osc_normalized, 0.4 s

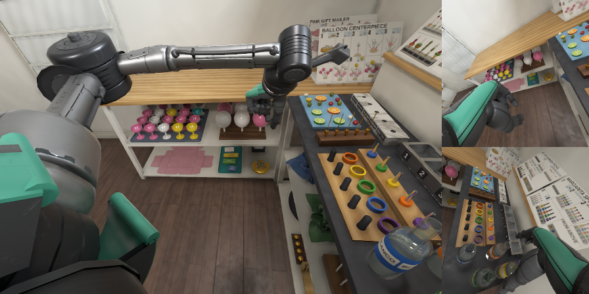R 440 -177 282, 0 0 -100, 100 0 0, 96, tips 15 -12 123, 21 106 124, 4 106 125, -13 107 122, -28 104 102. L 514 253 225, 6 -4 -100, -56 -83 -1, 8, tips 15 -30 124, 15 -63 125, 6 -43 75, -10 -40 66, -21 -39 60. Base. Head 41 35. Camera 124 57 515, 53 53 -66, 65 -76 -9

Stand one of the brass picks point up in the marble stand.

[0.000, 0.000, 0.000, 0.000, 0.000, 0.000, -1.00, 0.000, 0.000, 0.000, 0.000, 0.000, 0.000, 0.000, 0.000, 0.000, 0.000, 0.000, 0.000, 0.000, 0.000, 0.000, 0.000, 0.000, 0.000, 0.000, 0.000, 0.000, 0.84, 0.000, 0.000, 0.000, 0.000, 0.000, 0.000, 0.000, 0.000, 0.000, 0.000, 0.000, 0.000, 0.000, 0.000, 0.000, 0.213, 0.759, -0.338, 0.000, 0.000]
